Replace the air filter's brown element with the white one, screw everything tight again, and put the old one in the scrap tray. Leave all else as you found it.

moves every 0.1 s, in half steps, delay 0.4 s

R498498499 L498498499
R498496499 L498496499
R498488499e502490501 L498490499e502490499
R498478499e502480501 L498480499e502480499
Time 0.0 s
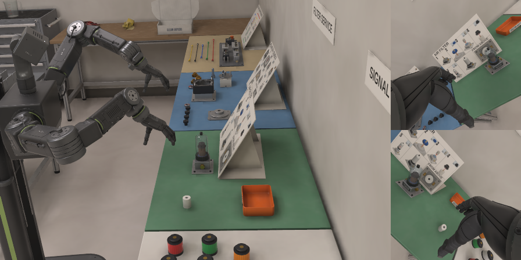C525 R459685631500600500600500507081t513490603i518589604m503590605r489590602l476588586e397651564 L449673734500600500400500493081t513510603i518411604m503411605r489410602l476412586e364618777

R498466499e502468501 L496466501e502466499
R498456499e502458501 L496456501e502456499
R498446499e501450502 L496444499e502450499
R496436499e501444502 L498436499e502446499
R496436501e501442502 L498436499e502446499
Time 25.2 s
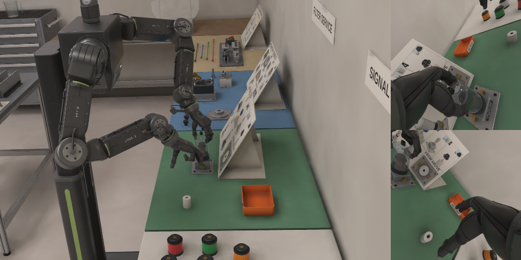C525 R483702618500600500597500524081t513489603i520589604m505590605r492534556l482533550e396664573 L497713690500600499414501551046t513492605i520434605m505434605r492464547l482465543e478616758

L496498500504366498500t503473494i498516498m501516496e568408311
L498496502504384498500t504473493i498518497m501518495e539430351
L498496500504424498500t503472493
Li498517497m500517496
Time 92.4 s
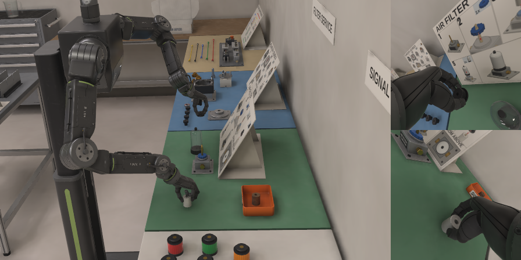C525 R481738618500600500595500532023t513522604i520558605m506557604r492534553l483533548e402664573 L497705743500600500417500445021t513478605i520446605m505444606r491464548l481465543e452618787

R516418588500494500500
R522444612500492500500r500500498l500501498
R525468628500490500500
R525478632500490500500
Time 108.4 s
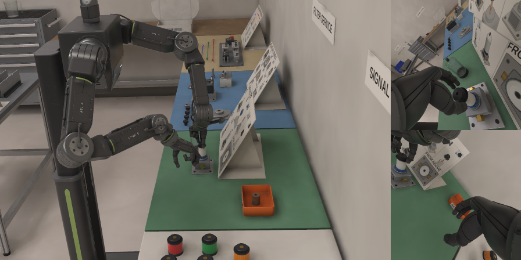C525 R482702618500600500597500524044t513511604i520568605m505568605r491534556l482533550e403655563 L496718690500600500536500407039t513486604i520435605m505435605r492466554l482467548e484622716

L498498504498360500500
L500498504498360500500
L500498504498360500500
L500498504498360500500
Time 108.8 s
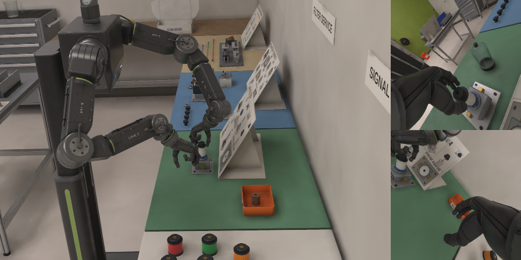C525 R483702618500600500597500524044t513511604i520568605m505568605r491534556l482533550e403656563 L496718690501600501592500462038t513486604i520435605m505435605r492466555l482467549e484626721

L500498504498360500500
L498498504498360500500
L498498502498360500500
L498498500496360500500
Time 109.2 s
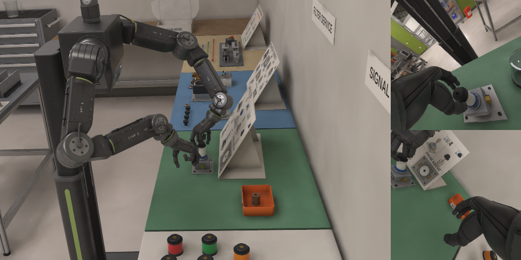C525 R483702618500600500597500524044t513511604i520568605m505568605r491534556l482533550e403655563 L497718690501600501591499542038t513486604i520435605m505435605r492466555l482467550e482626736

L496496496496362500500
L498494498494368498500e524432479
L500494500496374498500e521454472
L500498506500374498500e502500496
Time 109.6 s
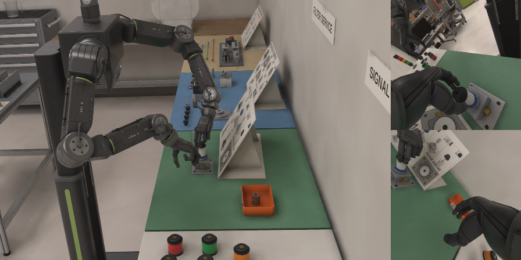C525 R482702619500600500597500524044t513511604i520568605m505568605r491534556l482533550e403655563 L497718690500600502532498595038t513486604i520435605m506435605r492466555l482467550e478623754

L498502510504370500500e480548522
L494502510504366500500e459594539
L494502510504364502500e449620529
L494500510502362502500e458616497
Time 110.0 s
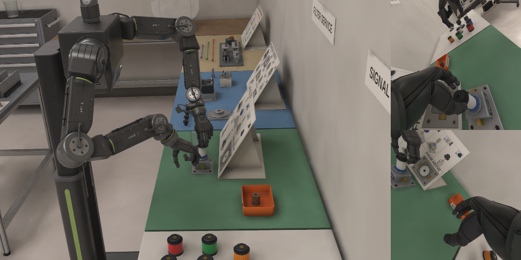C525 R483702618500600500597500524044t513511604i520568605m505568605r491534556l482533550e403656563 L497718689500600498456502590038t513486604i520435605m506435605r492466555l482467550e480613753

L494500506502360502500e479592458
L492502498502370502500e538512395
L494500496502382500500e573444348
L502496502504392496500e577410336
